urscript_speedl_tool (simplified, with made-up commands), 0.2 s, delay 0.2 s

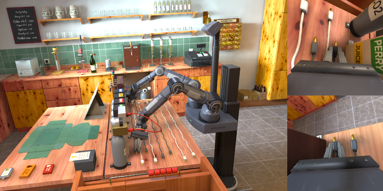R -194 799 2141, -34 77 54, 93 34 11, 15. L -87 801 1214, -21 77 -60, -93 -34 -10, 15. Base. Camera 823, -2 33 94, 100 5 0

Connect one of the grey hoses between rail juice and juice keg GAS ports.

right: speedl(in_tool([0.013, -0.013, -0.152, 0.06, -0.06, -0.19]), a=5)
right: rq_move(255)
left: speedl(in_tool([0.014, -0.008, -0.080, -0.03, -0.03, 0.34]), a=5)
left: rq_move(254)
set_base([0.000, 0.000, 0.00])
